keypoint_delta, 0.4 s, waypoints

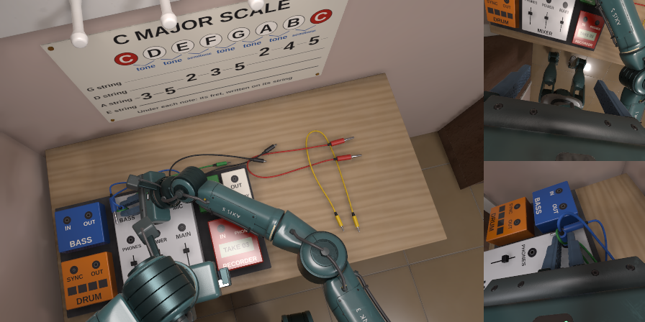R -284 949 154, -79 60 -14, -17 1 99, 13. L -94 665 -15, 0 100 0, 97 0 24, 110. Base. Camera 1039, -1 96 27, 100 1 0

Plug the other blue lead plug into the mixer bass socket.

R500519501502506512506505487 L499501501500500500500500500
